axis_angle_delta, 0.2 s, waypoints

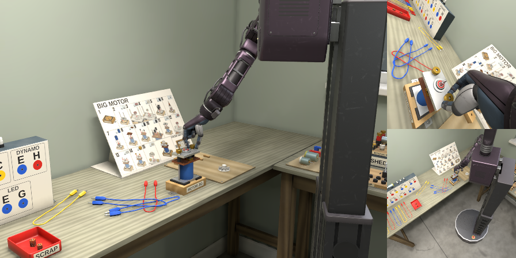R 347 -307 147, 0 1 -100, 100 -1 0, 7, tips 15 26 105, 14 53 105, 6 38 53, -9 36 47, -18 35 43. Base. Camera 85 1118 599, 17 -95 -26, -98 -18 0

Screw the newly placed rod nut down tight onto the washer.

position: 0.0 0.0 0.0; rotation: -0.01 -0.02 -1.00 31.0; gripper: 0.0; thumb: 0.2 1.2 -0.3; index: 0.1 -1.2 -0.4; middle: 0.0 -0.1 0.0; ring: 0.0 -0.1 0.0; little: 0.0 -0.1 0.1
base: 0.0 0.0 0.0
